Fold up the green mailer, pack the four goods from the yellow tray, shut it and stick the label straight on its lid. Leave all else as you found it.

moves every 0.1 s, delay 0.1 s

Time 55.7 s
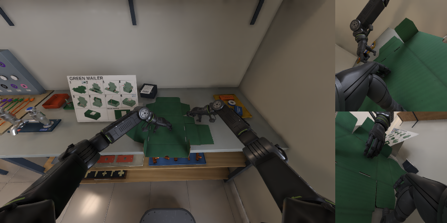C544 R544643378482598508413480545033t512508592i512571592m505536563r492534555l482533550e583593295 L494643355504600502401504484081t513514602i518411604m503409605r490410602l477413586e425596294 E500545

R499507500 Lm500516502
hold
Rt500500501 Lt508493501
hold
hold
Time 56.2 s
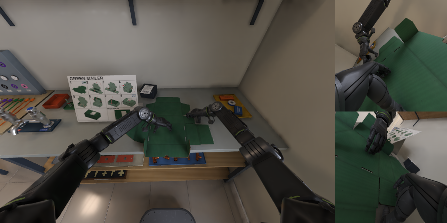C544 R544645379483598509413481545033t512508591i512571592m505536563r492534555l482533550e582593295 L494643355504600502401504484081t512514602i518411604m503409605r490410602l477413586e425596294 E500545

Lt507494501m500517501
Lt506494502m500517502
Lt505493502
Lt505493501m500516502
Rt501499501 Lm500515502
Lt504493501
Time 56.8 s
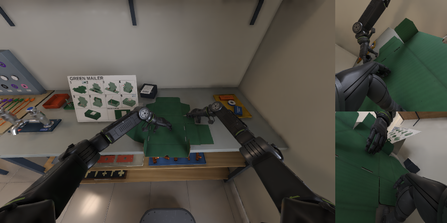C544 R544645379483598509413481545032t512508592i512571592m505536563r492534555l482533550e582593296 L494643355504600502401504484081t512513601i518411604m504413605r490410602l477413586e425596294 E500545

Lt504493502m500512502
Lt504493502m500511502
Rt501499502 Lt504492502m499510502
Lm499509502
Lm499508503
R498503500t501499501 Lt504492502m499508503
R495503500 Lm499507503
R492503499500501501500 Lt504492502
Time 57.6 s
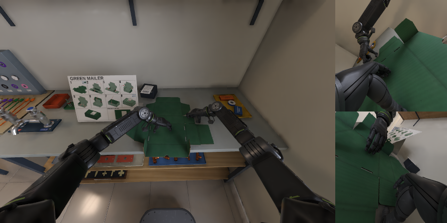C544 R544645379483598509413481545033t512508592i512571592m505536563r492534555l482533550e582593296 L494643355504600502401504483081t513512602i518411604m504414606r490410602l477413586e425596295 E500545

R490504499500502501500 Lm499506502
R490502499t502499501 Lm499505502
R492497499 Lm499504502
R493492500
R493487500t504501500 Lm498503501
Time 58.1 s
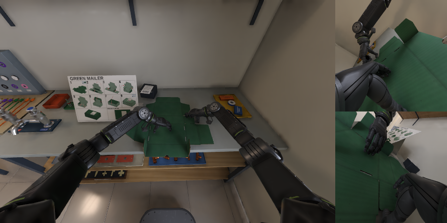C544 R541644379483598509414481547035t510506593i512571592m505536563r492534555l482533550e582594295 L494643355504600502402505483081t513512602i518411604m504414606r490410602l477413586e424596294 E500545

R492483500t505502499 Lm498502501
R490481500t506504499e506493501 Lm498501501
R487481500t506504498
R482480500t507505498 Lm498500502
R477481500t507506498 Lm498499502
